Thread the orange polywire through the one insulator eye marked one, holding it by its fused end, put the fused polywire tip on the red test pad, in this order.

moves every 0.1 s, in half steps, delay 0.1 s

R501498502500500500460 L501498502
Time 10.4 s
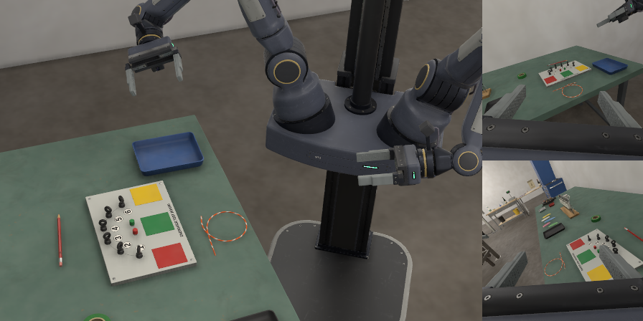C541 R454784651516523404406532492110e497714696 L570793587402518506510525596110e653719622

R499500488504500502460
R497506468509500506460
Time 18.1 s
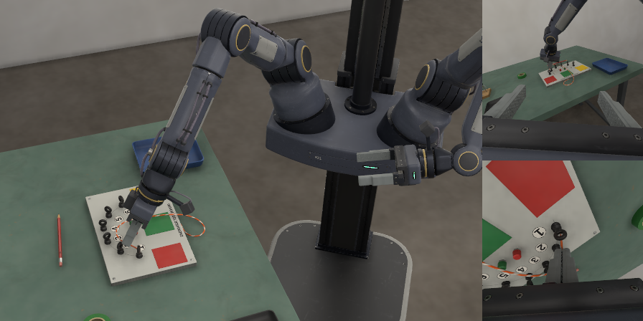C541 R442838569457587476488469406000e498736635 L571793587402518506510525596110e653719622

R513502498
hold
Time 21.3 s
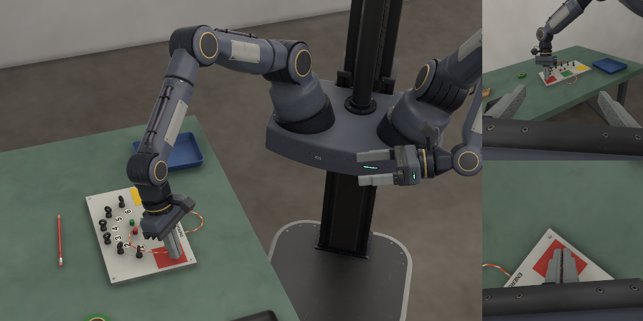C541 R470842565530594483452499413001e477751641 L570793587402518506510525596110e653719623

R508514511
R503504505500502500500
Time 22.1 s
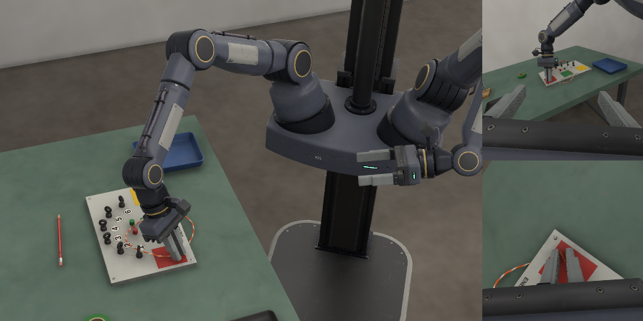C541 R471844567532593483450502414021e476751641 L570793587402518506510525596110e653719622

hold
hold
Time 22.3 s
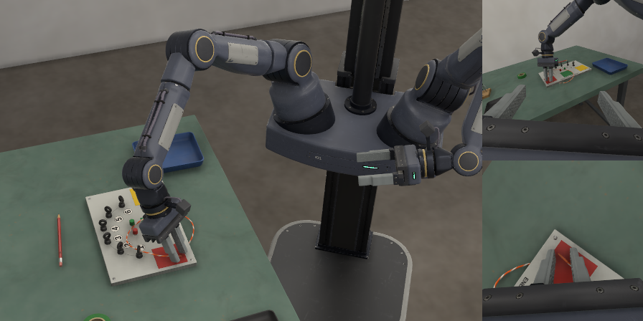C541 R471844567532593483450502414021e476751641 L570793587402518506510525596110e653719622

R500488503
R500468503
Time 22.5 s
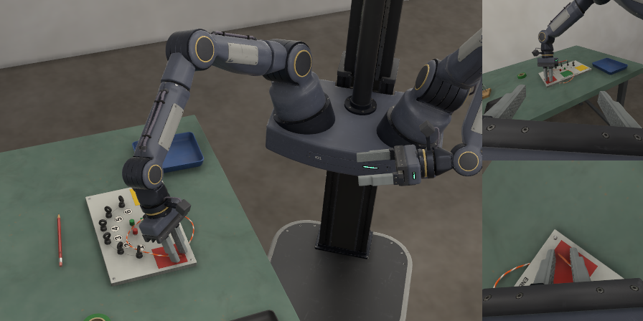C541 R471844567532593483450502414021e477751642 L570793587402518506510525596110e653719622

R501452504498500501500
R500442507498500504500
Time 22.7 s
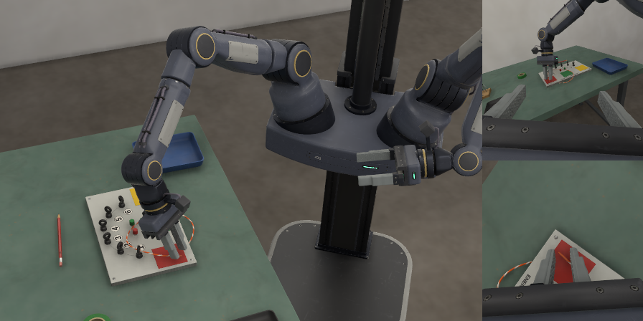C541 R471839567532593482450501414021e477748643 L570793587402518506510525596110e653719622

R504440517495502511538
R512440528489504522500
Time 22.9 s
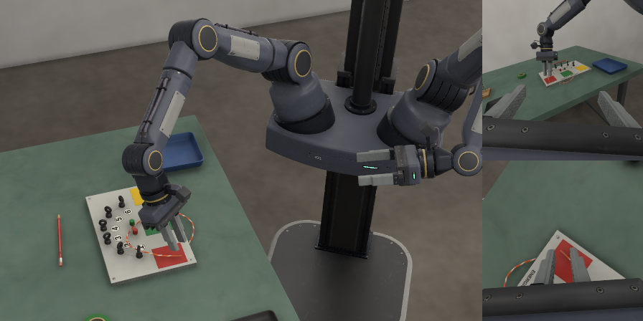C541 R471833568529594481449498414021e479742646 L570793587402518506510525596110e653719622

R524440542484506536500
R531440554480508548500
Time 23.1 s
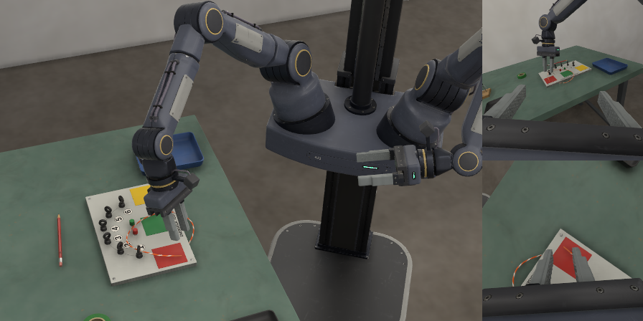C541 R473826572516595475448487416043e485732653 L570793587402518506510525596110e653719622

R533442557477508551500
R531450554479506544500
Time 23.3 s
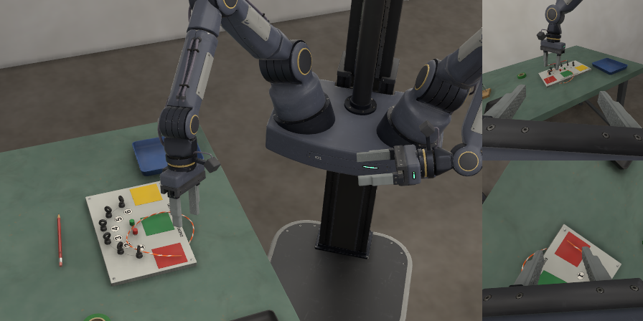C541 R477820578497594466450470419059e494721661 L571793587402518506510525596110e653719622

R524462542484506533500
R516476526491504521500
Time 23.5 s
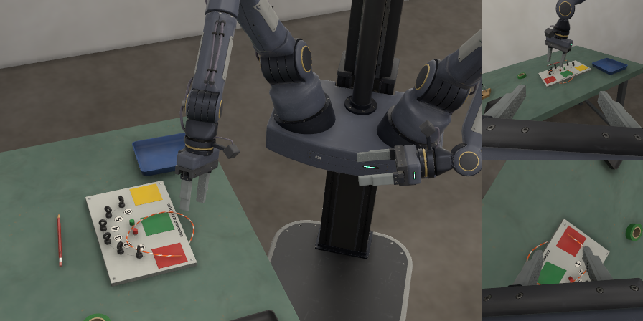C541 R480816583484590460453458423059e501715667 L571793587402518506510525596110e653719622

R508488514495502511500
hold
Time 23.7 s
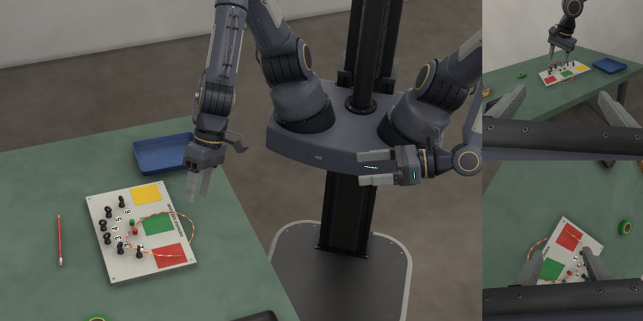C541 R481814584479589459454454424059e503713669 L571793587402518506510525596110e653719622

hold
hold
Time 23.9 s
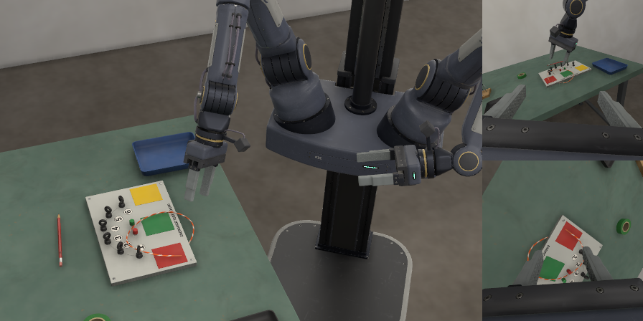C541 R480814585479589459454454424059e504713669 L570793587402518506510525596110e653719622

R501498502
hold
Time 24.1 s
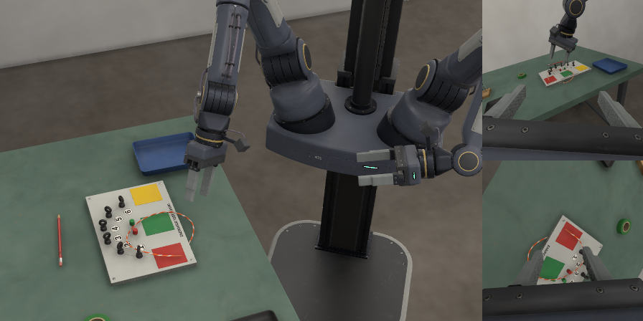C541 R481814585479589459454454424059e503713669 L571793587402518506510525596110e653719622

hold
hold
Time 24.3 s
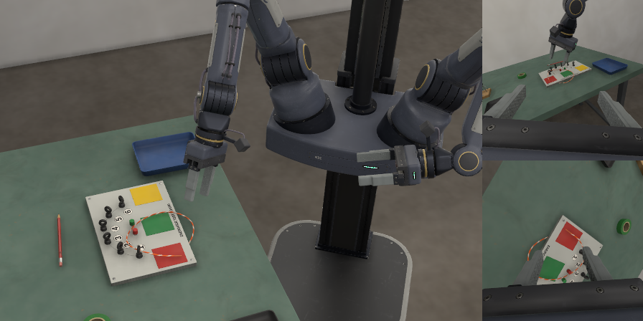C541 R481814585479589459454454424059e503713669 L571793587402518506510525596110e653719622

hold
hold
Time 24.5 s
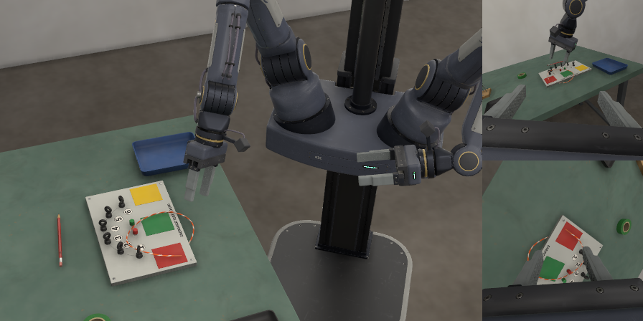C541 R481814585479589459454454424059e503713669 L571793587402518506510525596110e653719622

done
